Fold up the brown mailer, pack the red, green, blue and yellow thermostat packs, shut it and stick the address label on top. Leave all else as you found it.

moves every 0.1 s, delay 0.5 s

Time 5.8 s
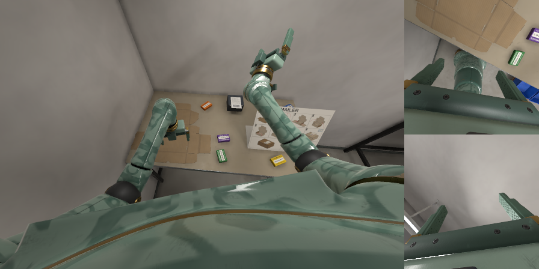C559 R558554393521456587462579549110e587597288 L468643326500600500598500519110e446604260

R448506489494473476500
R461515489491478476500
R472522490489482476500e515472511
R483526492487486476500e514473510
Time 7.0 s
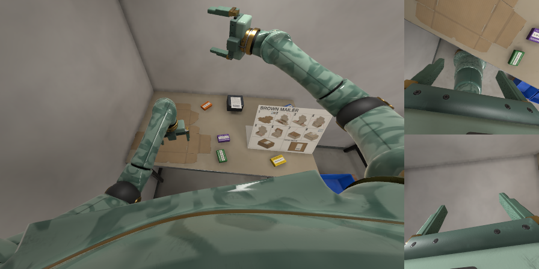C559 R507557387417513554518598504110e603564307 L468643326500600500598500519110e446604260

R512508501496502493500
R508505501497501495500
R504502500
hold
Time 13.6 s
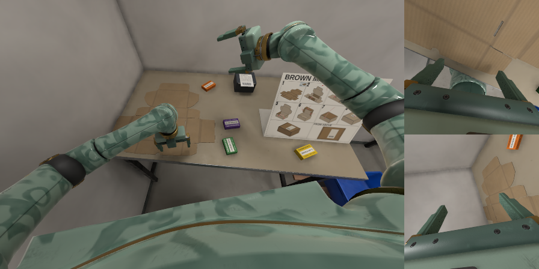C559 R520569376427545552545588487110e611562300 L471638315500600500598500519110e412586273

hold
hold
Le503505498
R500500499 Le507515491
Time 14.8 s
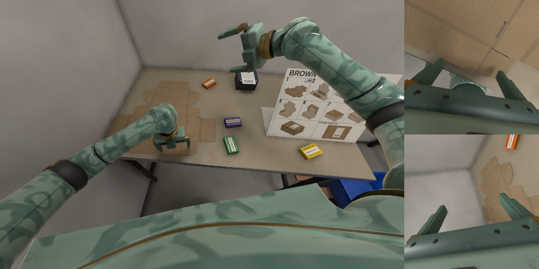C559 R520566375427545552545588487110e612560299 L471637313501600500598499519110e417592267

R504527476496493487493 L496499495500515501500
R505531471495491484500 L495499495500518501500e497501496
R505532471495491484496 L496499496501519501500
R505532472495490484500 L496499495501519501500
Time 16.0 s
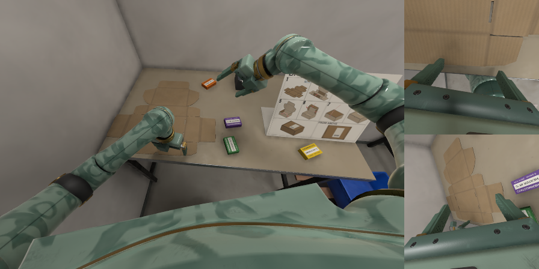C559 R525591354445578529580560493092e614558297 L467636310499600502596502470110e415595262

R507530472495491483496 L495499495500518501500
R507530472495491483500 L496498496501519501500
R507529472494491484497 L496499495501519501500
R508529473494491484500 L496499495500518500500
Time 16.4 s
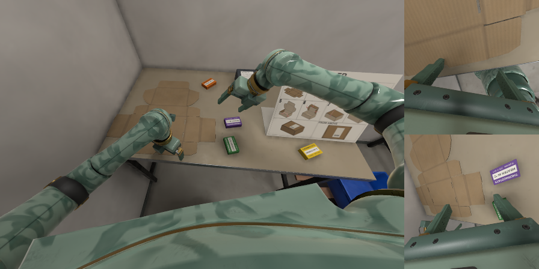C559 R528603343459589518591542500089e613559298 L466635308499600503586503448110e414595261

R507527475495491485500 L495499495500518500500
R504516484497495490500 L495499496500518501500
R501505494 L496499495501518501500e496501494
L496498495501518501500e496502494
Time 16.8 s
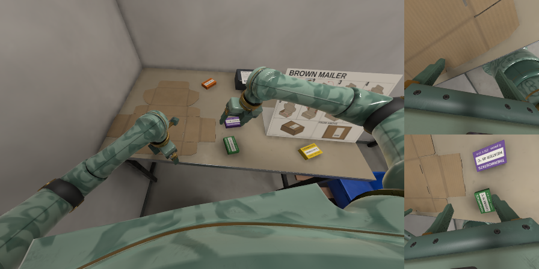C559 R531618330483598506598516512078e608562302 L464635306498600504565504424107e410595259

L496498495500519501500e495501495
L496499496500519501500
L495499496500518501497
L495499495500518500500
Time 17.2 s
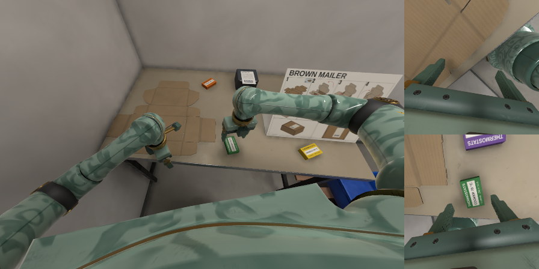C559 R534626322500600500598500521078e604564304 L462635304499600505546505411107e408595257

L496499495501517500500
L498499497501511500500
hold
L500499500
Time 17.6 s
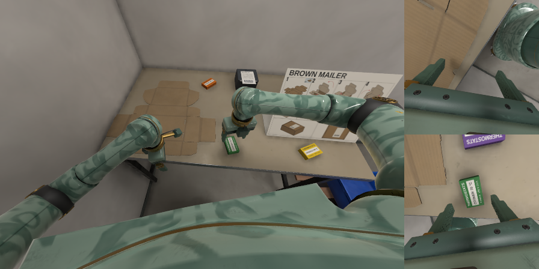C559 R534626322500600500598500521078e603564304 L460634302499600506516506401106e406595255

hold
R500502499
R501517499
R502532500
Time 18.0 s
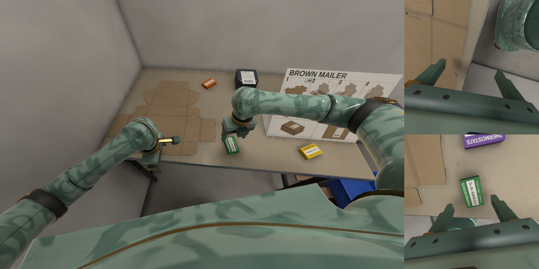C559 R534626322500600500598500521078e603564304 L459634301501600507496507400104e404594253

R502534500
R501528500
R501522500
R500518499
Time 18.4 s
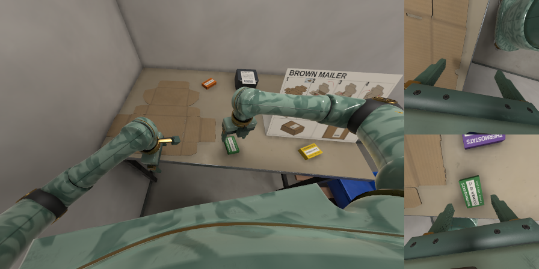C559 R534627322500600500598500521078e603564304 L459633301501600507496507400104e404594253

R500511499
hold
R501500500500500500497
hold
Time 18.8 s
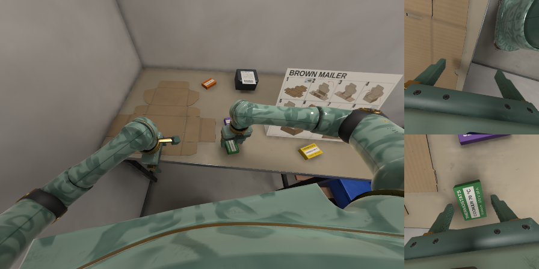C559 R535641322500600500598500521078e602571301 L459633301501600507496507400104e404594253

R500500500
R500500500500500500497
hold
R500500500500500500497
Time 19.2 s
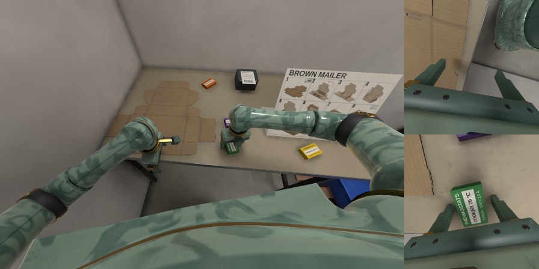C559 R535645322500600500598500521078e602573300 L459633301501600507496507400104e404594253

hold
R500500500500500500497
hold
R500500500500500500497
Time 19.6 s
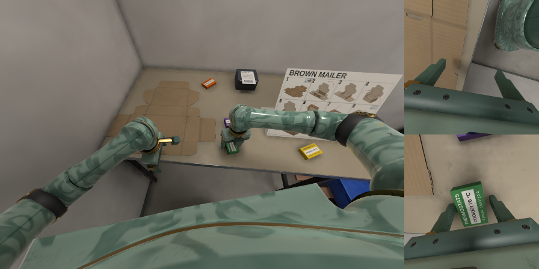C559 R535645322500600500598500521072e602573300 L459633301501600507496507400104e404594253

hold
R500500500500500500497
hold
R500500500501500500497
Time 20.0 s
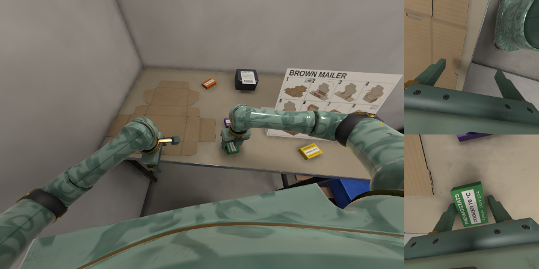C559 R535645322500600500598500521066e601573300 L459633301501600507496507400104e404594253

hold
R500500500500500500497
hold
R500500500500500500497
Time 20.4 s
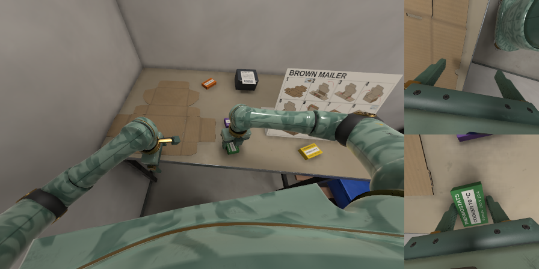C559 R535645322500600500598500521060e601573300 L459633301501600507496507400104e404594253

hold
R500500499500500500497
hold
R500500499500500500497
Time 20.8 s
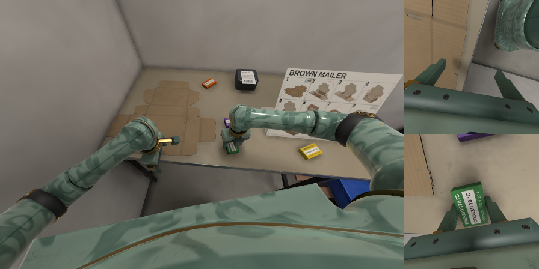C559 R535645322500600500598500521054e602573300 L459633301501600507496507400104e404594253

R500498500500500500497
R500488500
R500478500500500500497
R500483499
hold
R500499500
R500499500
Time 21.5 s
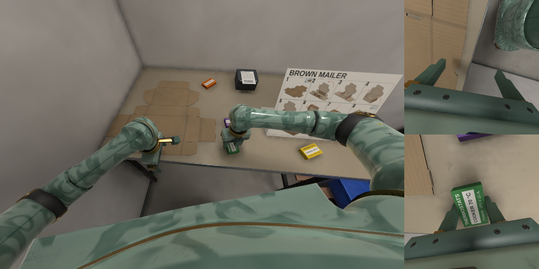C559 R535643322500600500598500521051e602572300 L459633301501600507496507400104e404594253

R503499499
R519499496
R536500492
R545500490
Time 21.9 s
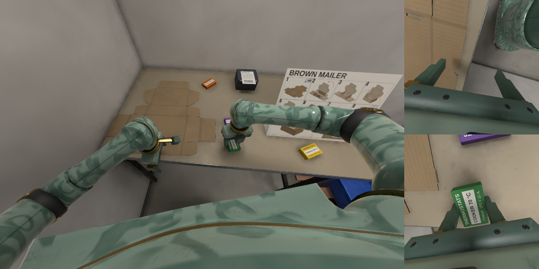C559 R535639322500600500598500521051e603570301 L459633301501600507496507400104e404594253

R545499491500500500497
R544499491
R543500491
R536505493
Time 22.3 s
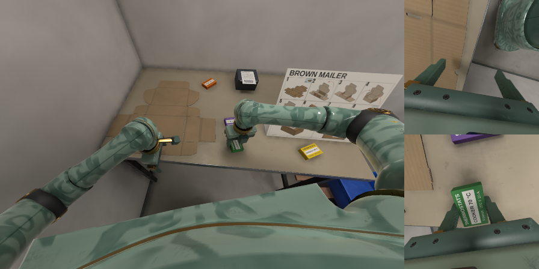C559 R540638321500600500598500521051e605569300 L459633301501600507496507400104e404594253

R527510494500501499500
R514513497
R504514499500500500521
R500510500
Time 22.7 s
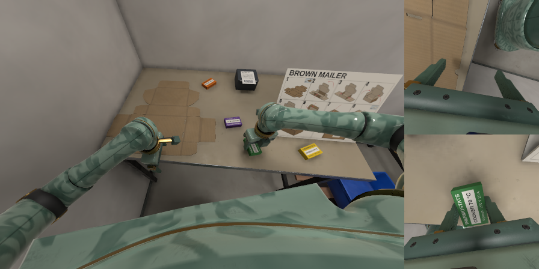C559 R559638318500600500598500521051e620563289 L459633301501600507496507400104e404594253

hold
hold
hold
hold
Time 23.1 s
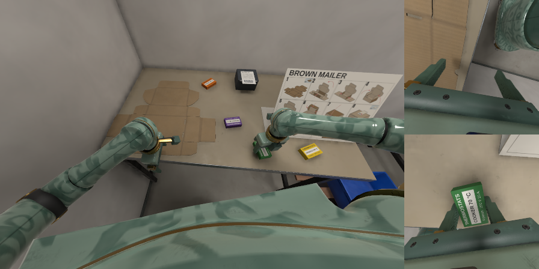C559 R568644316500600500598500521071e626560282 L459633301501600507496507400104e404594253

R500480500
R497463501501499500493
R484470508501493500500
R469489516501486501485
R460499521502483501500
R459500522503482502493
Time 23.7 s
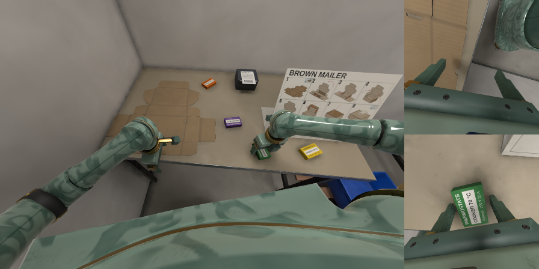C559 R568645316500600500598500521072e625560282 L459633301501600507496507400104e404594253

R460499521503482502500
R460499520503482502493
R460500520502482502500
R460500521502483501493
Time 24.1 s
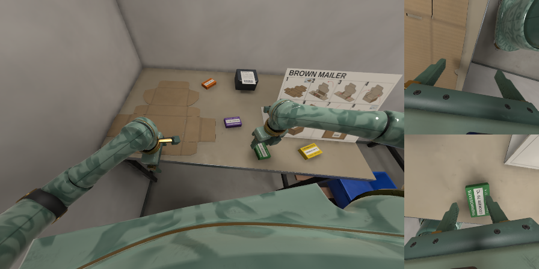C559 R560634320499600501594501534057e621561289 L459633301501600507496507400104e404594253

R460500521503483502500
R460500520503482502492
R460499520503482502500
R460499520503483502493
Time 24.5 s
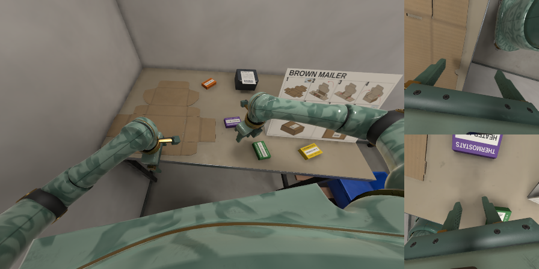C559 R542635329495600504582501558043e608567299 L459633301500600507496507400104e404594253

R460500520503483502500
R460500520503483502493
R461500520503483502500
R461499520503482502494
